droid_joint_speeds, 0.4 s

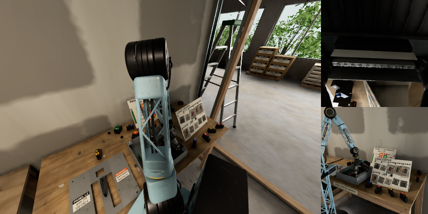R joints 41 19 -22 142 -27 11 -14, 223 -415 86, -9 -26 -96, 93 -36 1, 143, tips 0 -85 177, 30 126 156, 0 82 179, -30 126 156. Torso joints 526. Base. Camera -12 129 836, 44 -70 -56, -84 -54 0

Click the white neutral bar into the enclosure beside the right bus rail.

[0.00, 0.10, -0.02, 0.00, -0.01, -0.10, 0.01, 0.16, 0.000, 0.000, 0.000, 0.000, 0.000, 0.000, 0.000, 0.000, 0.000, 0.000, 0.000, 0.000, 0.000, 0.000, 0.000, 0.000]
